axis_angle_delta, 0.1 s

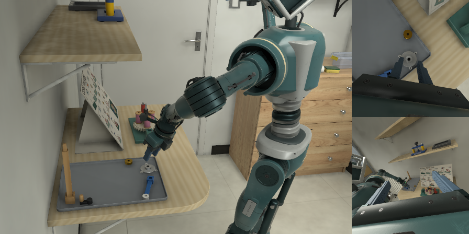R 354 -270 573, 27 96 -7, 95 -28 -12, 110. L 338 378 71, 42 -2 -91, -6 -100 0, 36. Base. Camera -305 1224 729, 49 -76 -43, -83 -56 4

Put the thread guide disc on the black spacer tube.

right position: 0.0 0.0 0.0
left position: 0.3 0.0 -0.3
base: 0.0 0.0 0.0
